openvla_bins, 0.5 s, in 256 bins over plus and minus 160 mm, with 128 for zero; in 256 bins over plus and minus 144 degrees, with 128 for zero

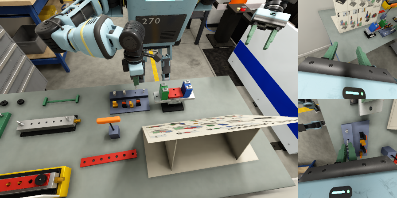R -56 -77 612, -3 56 83, 20 81 -55, 9. L 436 -223 573, -37 92 13, -89 -39 25, 58. Base. Camera 566, 2 -57 -82

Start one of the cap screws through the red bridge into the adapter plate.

162 91 96 129 112 104 1 128 128 128 128 128 128 135 128 128 128
